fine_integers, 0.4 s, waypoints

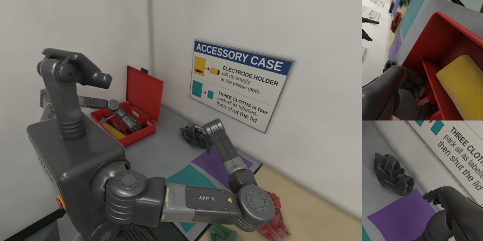R 536 -166 971, 9 3 -100, 93 34 9, 96, tips 15 -12 123, 21 104 125, 4 107 125, -12 107 122, -27 101 104. L 414 343 831, 38 1 -92, -3 100 0, 26, tips 16 -29 124, 21 -70 125, 4 -70 125, -13 -62 120, -27 -67 110. Base. Camera -92 -482 1559, 64 54 -55, 67 -74 5
53588,-16629,97089,17614,25273,1155,9600,1492,-1244,12292,2114,10444,12466,408,10659,12544,-1241,10712,12163,-2717,10136,10380,41440,34312,83111,-362,27487,42,2610,1606,-2869,12364,2111,-6999,12536,378,-6960,12478,-1256,-6155,12023,-2734,-6653,10965,0,0,0

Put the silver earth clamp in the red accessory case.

53605,-16644,97078,17616,25276,1153,9600,1520,-1245,12312,2118,10605,12404,402,10659,12546,-1231,10743,12174,-2789,10459,10164,41376,34279,82911,-356,27415,44,1165,1529,-4921,11615,2078,-5570,12144,392,-6256,12241,-1239,-6232,12094,-2726,-6641,10963,-5,-1,-2
